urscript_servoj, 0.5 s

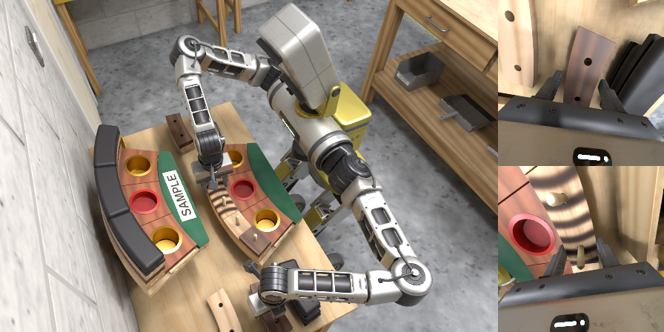R joints 119 13 -109 105 -64 73 -2, 360 3 87, 0 0 -100, 100 -8 0, 54. L joints 116 82 -116 112 -87 88 -60, 367 389 37, 0 -1 -100, -100 -1 0, 69. Torso joints 281. Base. Camera 527 607 1052, -25 -53 -81, -90 43 0
servoj([2.0784, 0.2265, -1.8970, 1.8306, -1.1218, 1.2752, -0.0357]) # right
rq_move(130) # right
servoj([2.0260, 1.4345, -2.0258, 1.9632, -1.5115, 1.5421, -1.0517]) # left
rq_move(96) # left
set_torso([0.281])
set_base([0.000, 0.000, 0.0000])

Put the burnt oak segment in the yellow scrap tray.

servoj([2.1523, 0.2452, -1.8131, 1.7762, -1.0267, 1.3923, -0.0790]) # right
rq_move(153) # right
servoj([2.1260, 1.3848, -2.0682, 1.9216, -1.4571, 1.5799, -0.7481]) # left
set_base([0.000, 0.000, -0.0001])
